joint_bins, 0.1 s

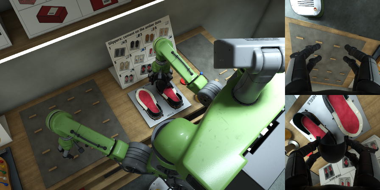R joints -4 -22 88 49 64 -153 27, 478 -168 137, 0 -1 -100, 75 66 0, 62, tips 18 -39 146, 18 39 146, -18 39 146, -18 -39 146. L joints 29 -19 96 41 107 163 -11, 437 392 183, 0 0 -100, 0 100 0, 62, tips 19 39 147, 18 -39 147, -18 -39 146, -18 39 147. Torso joints 740. Base. Camera -42 431 1192, 40 -37 -84, -68 -74 0

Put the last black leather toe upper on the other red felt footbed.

120 136 119 128 128 129 111 96 128 128 128 128 128 128 128 128 128 128 128 128 128 128 128 128 128 128 128 126 128 128 128 128 128 128 128 128 128 128 128 128 128 128 128 128
